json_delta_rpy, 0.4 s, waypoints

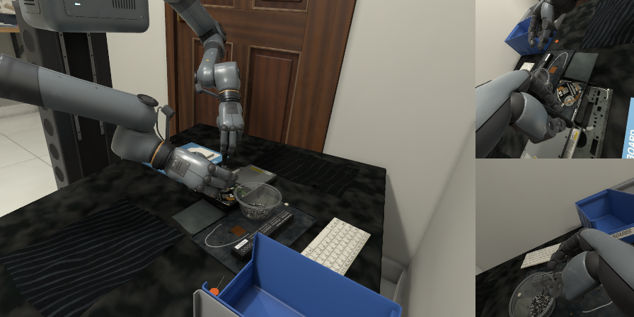R 546 -8 635, 30 81 -50, 94 -34 1, 9, tips 17 29 123, 25 64 125, 6 44 75, -13 40 67. L 413 153 612, -3 1 -100, -76 65 2, 8, tips 17 -34 123, 25 -58 124, 6 -58 124, -14 -43 56. Base. Camera 883 -468 960, -50 74 -44, 81 59 7

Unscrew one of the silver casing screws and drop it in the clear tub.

{"right": {"position": {"x": 0.0, "y": -0.4, "z": -0.3}, "thumb": {"thumb_x": -0.1, "thumb_y": 0.3, "thumb_z": 0.0}, "index": {"index_x": -0.1, "index_y": 0.1, "index_z": 0.0}, "middle": {"middle_x": 0.0, "middle_y": -0.6, "middle_z": -0.4}, "ring": {"ring_x": 0.0, "ring_y": 0.5, "ring_z": -0.3}}, "left": {"position": {"x": -0.4, "y": -2.4, "z": -1.1}, "rotation": {"roll": 0.5, "pitch": -1.2, "yaw": 51.0}, "grip": 0.00, "thumb": {"thumb_x": 5.5, "thumb_y": -37.0, "thumb_z": -18.0}, "index": {"index_x": -2.0, "index_y": 22.8, "index_z": -11.0}, "middle": {"middle_x": 0.0, "middle_y": 16.7, "middle_z": -9.1}, "ring": {"ring_x": 0.1, "ring_y": 0.1, "ring_z": 0.2}}}
